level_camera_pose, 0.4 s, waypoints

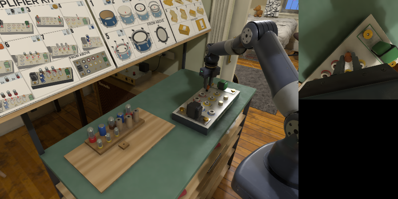R 341 561 1018, 0 100 0, 93 0 37, 22. Base. Camera 647, -1 54 84, 100 2 0
R585640504500600500593500537022 B500500500

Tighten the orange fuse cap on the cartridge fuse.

R585640505500600500561500579037
